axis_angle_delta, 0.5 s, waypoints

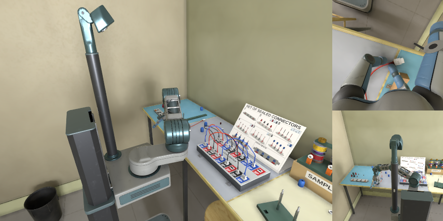R 422 459 20, 3 5 -100, 48 87 6, 10, tips 0 -14 157, 124 0 138, 0 15 158, -124 0 138. Base. Camera -123 -681 731, 38 83 -40, 90 -44 -5

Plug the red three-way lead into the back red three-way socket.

position: -4.1 -0.1 -0.1; rotation: -0.13 0.04 0.99 22.9; gripper: 0.8; thumb: 0.0 0.1 0.0; index: 0.0 0.0 0.0; middle: 0.0 -0.2 -0.1; ring: 0.0 0.0 0.0
base: 0.0 0.0 0.0
